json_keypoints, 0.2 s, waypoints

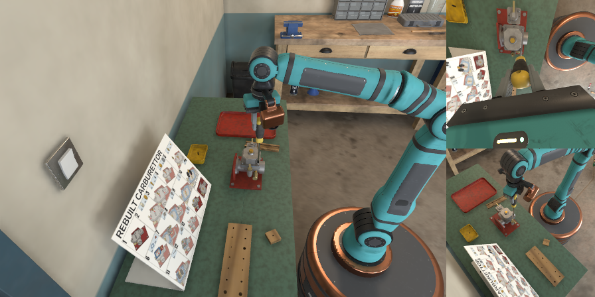R 554 104 291, 0 0 -100, -83 -55 0, 31. Camera 338 846 871, 33 -67 -66, -91 -41 -4
{"arm": {"points": [554.5, 103.8, 410.9, 575.4, 117.6, 290.8, 533.0, 89.4, 290.9]}}

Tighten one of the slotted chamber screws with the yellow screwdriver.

{"arm": {"points": [554.6, 104.3, 407.5, 571.7, 115.6, 287.5, 537.0, 92.5, 287.6]}}
